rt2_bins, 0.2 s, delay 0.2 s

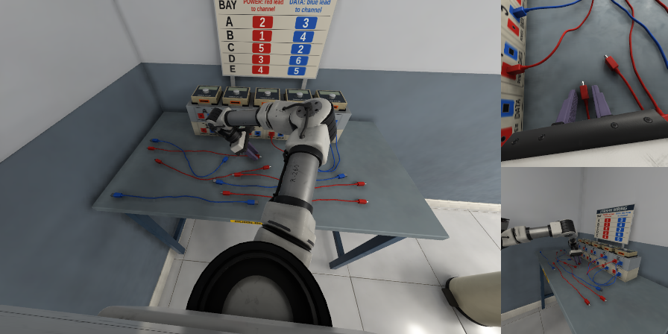R 761 32 16, -1 -64 -76, -100 1 0, 28. Base. Head 5 50. Camera 247 7 543, 64 6 -76, 9 -100 0

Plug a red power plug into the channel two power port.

0 128 128 128 128 128 128 255 128 128 128 128 128
